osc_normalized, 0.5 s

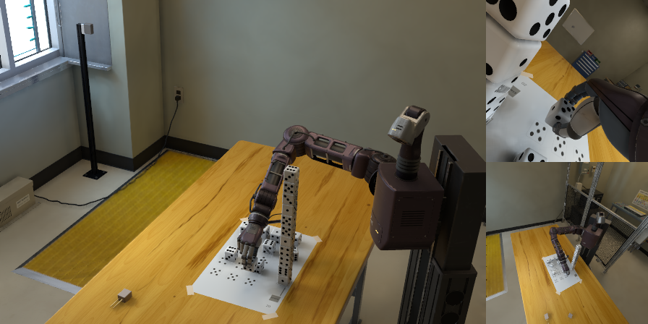R 499 -19 79, 14 25 -96, 46 84 28, 34, tips 13 15 104, 20 61 105, 6 61 105, -8 34 49, -18 34 44. Base. Camera 661 1537 1261, -7 -88 -47, -100 7 2

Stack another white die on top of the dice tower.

[-0.078, -0.119, 0.732, 0.000, 0.000, 0.000, 0.53, 0.000, 0.000, 0.000, 0.000, 0.000, 0.000, 0.000, 0.000, 0.000, -0.006, 0.012, -0.010, 0.000, 0.000, 0.000, 0.000, 0.000, 0.000]
